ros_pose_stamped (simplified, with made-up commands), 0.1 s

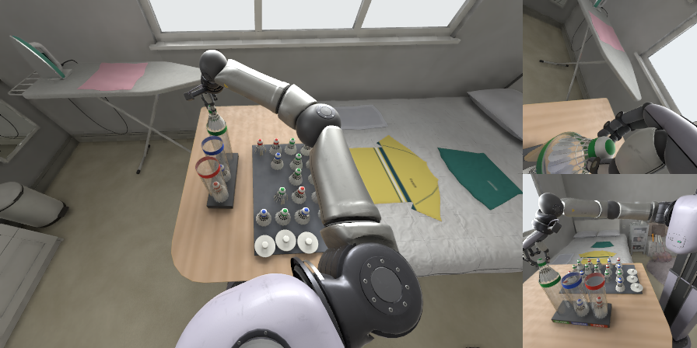R 675 -48 337, 0 0 -100, 98 18 0, 22, tips 13 20 105, 20 54 106, 5 54 105, -9 34 53. Base. Head -21 57. Camera 117 -26 735, 50 -19 -84, -36 -93 0
pose: {position: {x: 0.6753, y: -0.0479, z: 0.3374}, orientation: {x: -0.640, y: -0.769, z: 0.000, w: 0.002}}
gripper: {position: 0.0219}
thumb: {thumb_x: 0.0126, thumb_y: 0.0198, thumb_z: 0.1047}
index: {index_x: 0.0198, index_y: 0.0541, index_z: 0.1055}
middle: {middle_x: 0.0052, middle_y: 0.0544, middle_z: 0.1051}
ring: {ring_x: -0.0086, ring_y: 0.0339, ring_z: 0.0534}
base: {forward: 0.0000, left: 0.0000, turn_left: 0.000}
head: {pan: -0.363, tilt: 1.003}

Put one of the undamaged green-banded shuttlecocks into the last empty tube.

pose: {position: {x: 0.6750, y: -0.0473, z: 0.3238}, orientation: {x: -0.640, y: -0.769, z: 0.000, w: 0.003}}
gripper: {position: 0.0181}
thumb: {thumb_x: 0.0125, thumb_y: 0.0225, thumb_z: 0.1044}
index: {index_x: 0.0195, index_y: 0.0539, index_z: 0.1052}
middle: {middle_x: 0.0052, middle_y: 0.0528, middle_z: 0.1045}
ring: {ring_x: -0.0086, ring_y: 0.0339, ring_z: 0.0533}
base: {forward: -0.0003, left: -0.0002, turn_left: 0.000}
